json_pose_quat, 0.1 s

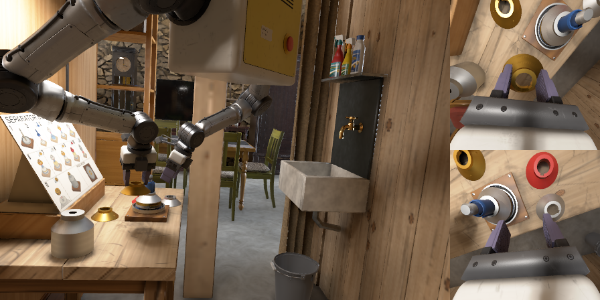R 384 -199 130, 39 19 -90, 45 -89 1, 61. L 332 6 160, 30 -16 -94, -47 -88 0, 45. Base. Camera -402 655 404, 54 -83 -14, -83 -55 7
{"right": {"position": [0.384, -0.199, 0.130], "rotation": [0.048, -0.949, -0.225, -0.214], "gripper": 0.061}, "left": {"position": [0.332, 0.006, 0.160], "rotation": [0.043, 0.956, -0.239, 0.166], "gripper": 0.045}, "base": [0.000, 0.000, 0.000]}

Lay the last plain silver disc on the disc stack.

{"right": {"position": [0.416, -0.236, 0.111], "rotation": [0.053, -0.941, -0.280, -0.185]}, "left": {"position": [0.355, -0.034, 0.184], "rotation": [0.033, 0.969, -0.180, 0.168], "gripper": 0.035}}
